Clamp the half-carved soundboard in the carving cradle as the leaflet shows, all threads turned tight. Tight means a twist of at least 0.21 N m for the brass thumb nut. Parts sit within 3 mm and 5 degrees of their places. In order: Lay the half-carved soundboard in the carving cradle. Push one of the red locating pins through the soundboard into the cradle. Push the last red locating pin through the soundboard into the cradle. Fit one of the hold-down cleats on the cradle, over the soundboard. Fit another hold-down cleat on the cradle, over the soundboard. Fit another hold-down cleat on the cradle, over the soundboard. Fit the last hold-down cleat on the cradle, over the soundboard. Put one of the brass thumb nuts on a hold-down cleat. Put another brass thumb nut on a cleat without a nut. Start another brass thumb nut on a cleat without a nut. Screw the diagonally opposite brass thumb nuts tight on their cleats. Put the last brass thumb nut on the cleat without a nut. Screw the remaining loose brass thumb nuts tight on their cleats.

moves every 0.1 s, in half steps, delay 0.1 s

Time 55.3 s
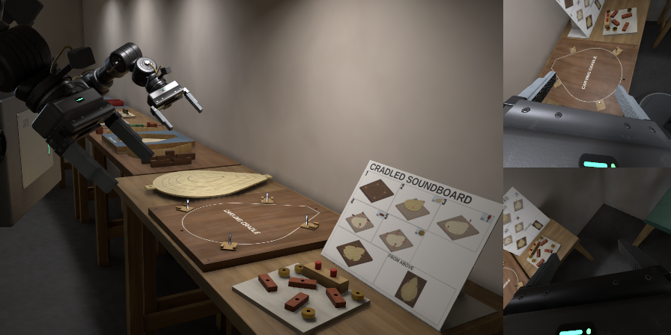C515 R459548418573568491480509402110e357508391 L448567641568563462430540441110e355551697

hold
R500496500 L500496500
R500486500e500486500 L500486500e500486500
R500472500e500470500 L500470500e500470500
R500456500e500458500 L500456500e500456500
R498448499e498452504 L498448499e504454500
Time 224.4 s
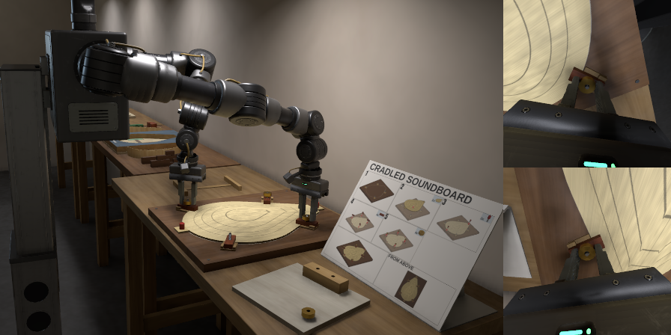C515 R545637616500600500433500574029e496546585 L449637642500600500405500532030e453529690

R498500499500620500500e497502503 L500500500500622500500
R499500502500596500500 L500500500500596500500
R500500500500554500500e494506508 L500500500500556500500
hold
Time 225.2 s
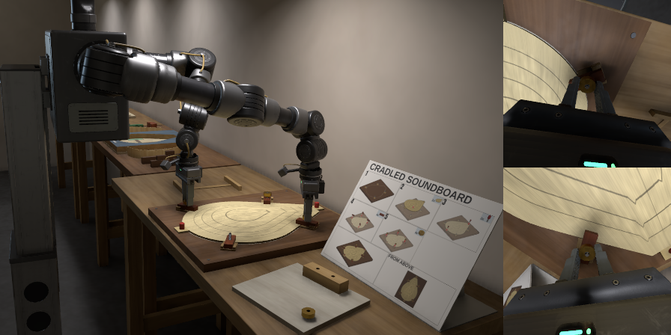C515 R545637615500600500502500600029e495546587 L449637642500600500453500588029e453528689

hold
hold
hold
hold
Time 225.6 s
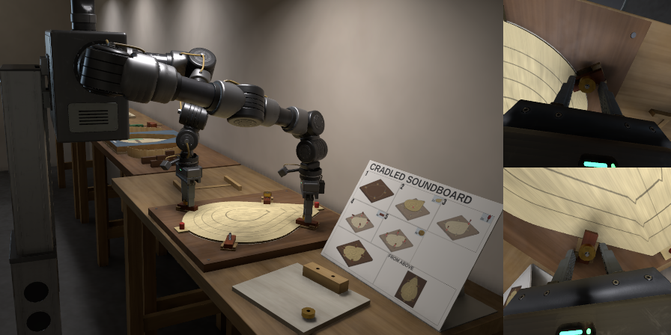C515 R545637615500600500502500600047e495546587 L449637642500600500453500588044e453528689

R498496499 L500494500
R500476496500498500500 L501474503500496500500
R500456489500494500500 L506454507500492500500
R502452468500482500500e552452411 L516452513500482500500
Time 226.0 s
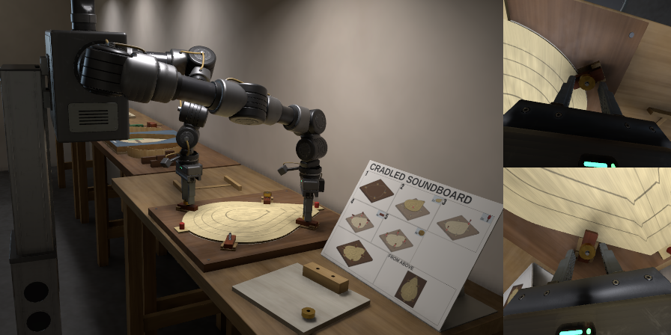C515 R545634615500600500501500600047e497545585 L450634643500600500452500588044e453526689

R503462451500472500500 L526464521500470500500
R502480436500464500500 L534480529500462500500
R501492434502462501500 L536492534500460500500
R501498434499460502500 L536496534500458500500
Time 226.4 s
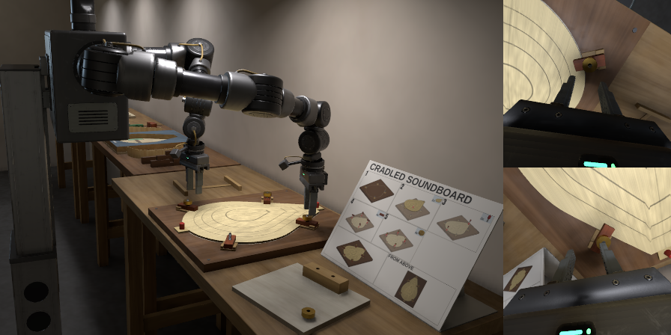C515 R546628605501600500481500598047e506537567 L455627647500600500435500576044e451520694

R501498434499460502500 L536496534500458500500
R501500434500462500500 L535496531500460500500
R502500432500462500500 L532498533500460500500
R503500430500460500500 L532498533500458500500
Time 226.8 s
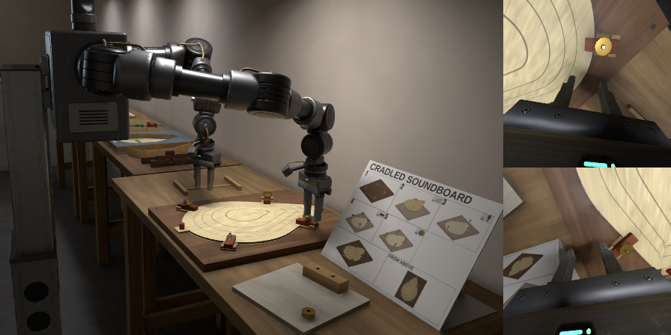C515 R546628592500600500456500590047e509535551 L462627654500600500416500554044e449520699

R504498432500460500500 L532498533500458500500
R503498434500460500500 L531498534500458500500
R503500434499462502500 L530496532501460498500
R502500432499462502500 L530496532501460498500
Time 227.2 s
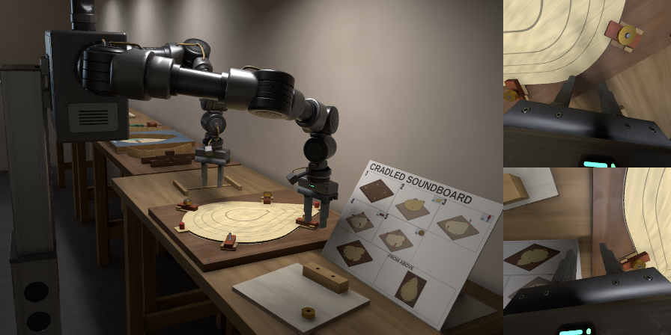C515 R547627578500600500433500574047e510533538 L468626660500600500404500528044e447520704

R502500432500462500500e498480447 L530496532500460500500
R502498432500460500500e497480449 L531498534500458500500
R502498432500460500500e495488448 L531498534500458500500
R502500432500460500500e493496448 L531498534501458498500
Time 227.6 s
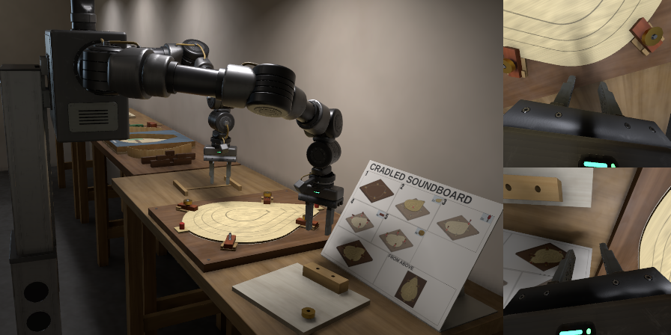C515 R547627565500600500415500553047e510530528 L475626667500600500400500499044e445521707

R503500434500462500500 L532496533501460498500
R503498434500462500500 L533496531500460500500
R504498432500462500500 L535496531500460500500
R502500432500460500500 L532498533500460500500
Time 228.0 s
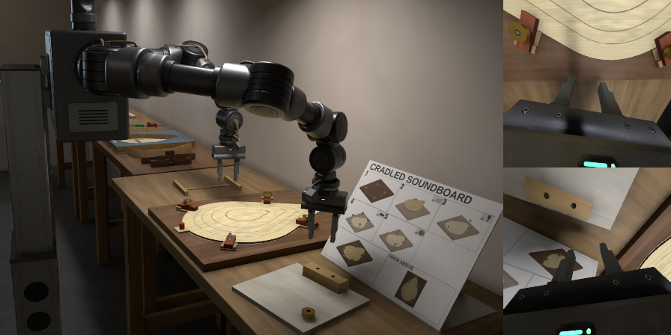C515 R548627551500600500404500528047e508528517 L481625673500600500404500471044e444522709

R502500432500460500500 L534498533501458498500
R501500434500460500500 L532498533501458498500
R504498432500462500500 L532496533500460500500
R503500434500462500500 L532496533500460500500
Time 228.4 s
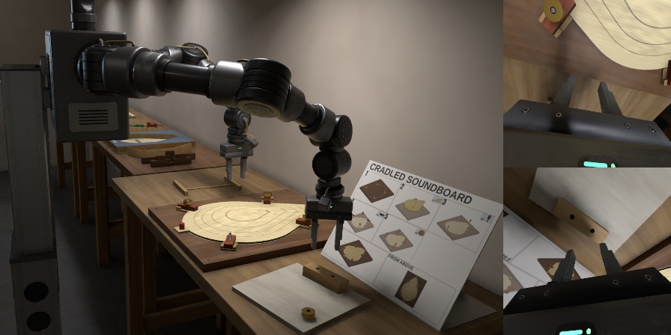C515 R548627538500600500400500501047e505527509 L488625680500600501417500445044e444524709

R503500434498462499500 L534496533500460500500
R502500438498464499500 L534498533501458498500
R502498447500468500500 L532498533501460498500
R500498457500474500500 L529498529500462500500
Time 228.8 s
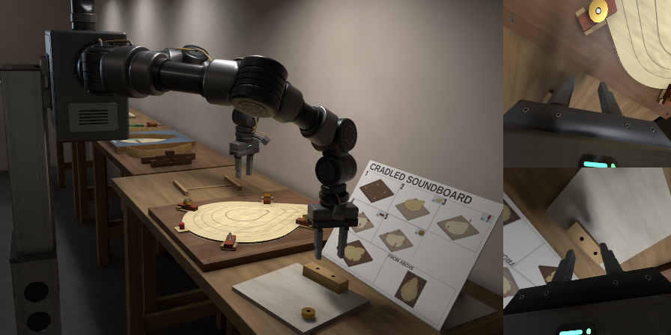C515 R549627525500600500403500476047e502525502 L495624687500600500435500424044e445526708

R500500468500482500500 L526496526500466500500
R501500483500490500500 L521498522500474500500
R500500494 L517498518501480498500
hold
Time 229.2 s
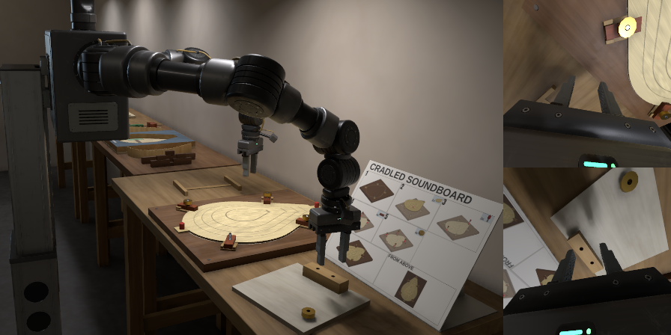C515 R549627519500600500406500465047e501525499 L500624691500600500453500412044e446528705

L503500503
L500500500500500500500
hold
hold
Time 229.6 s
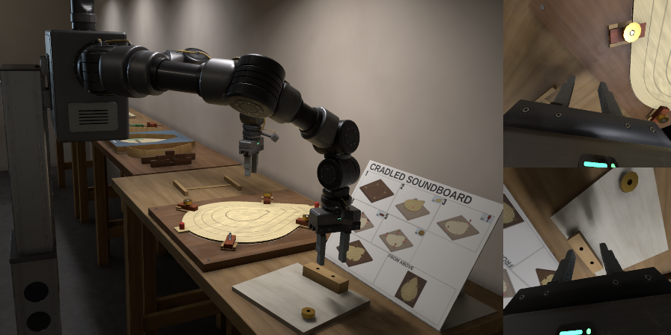C515 R549627519500600500406500465047e501525499 L501624692500600500456500410044e446528705

B500500495
B500500481
R499498497 B500500462
R499500493 L502498494 B500500450
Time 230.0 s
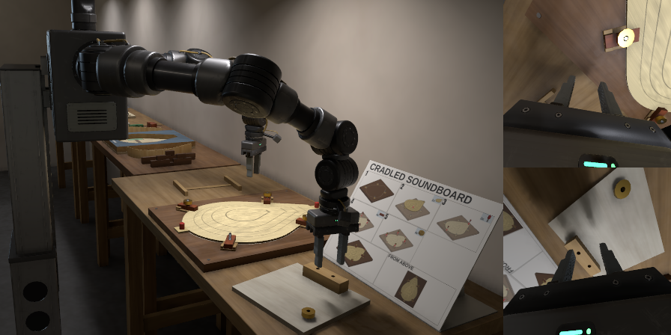C515 R546627514500600499405500468047e499525496 L504624688500600500453500412044e449528703

B500500449
B500500459
B500500477
L498502510
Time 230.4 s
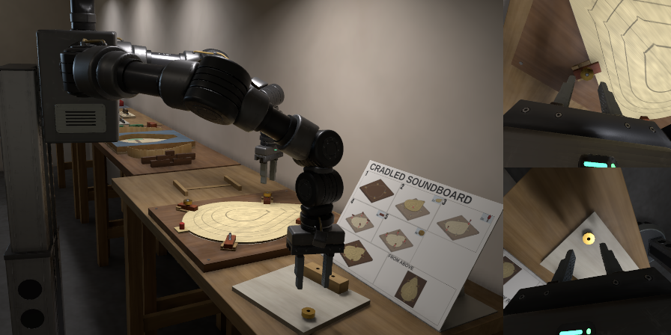C515 R533628489500600500402500482047e484525479 L516623667500600501441501419044e464528691

R501494513 L497502514
hold
hold
hold
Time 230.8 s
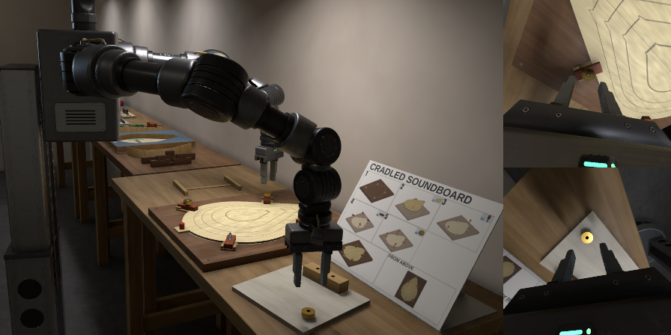C515 R534627491500600500402500482047e483525478 L516624669500600500441500419044e465528690

hold
hold
hold
hold
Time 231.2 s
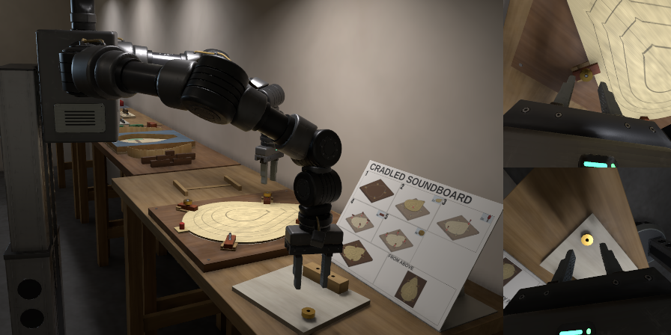C515 R533627490500600500402500482047e482525478 L516623668500600500441501419044e465528690

hold
hold
hold
hold
